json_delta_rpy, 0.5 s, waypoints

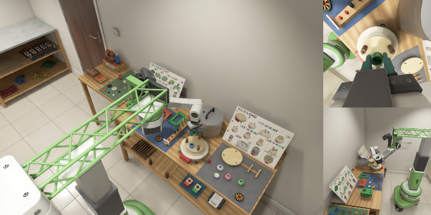R 664 -74 992, 0 1 -100, 94 -35 0, 34. Base. Camera -233 -638 2305, 51 49 -71, 67 -74 -4

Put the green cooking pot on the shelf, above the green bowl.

{"arm": {"position": {"x": 5.7, "y": -61.9, "z": -41.0}, "rotation": {"roll": -0.3, "pitch": -0.3, "yaw": 0.5}, "grip": 0.30}, "base": {"forward": -0.1, "left": -0.2, "turn_left": 0.0}}
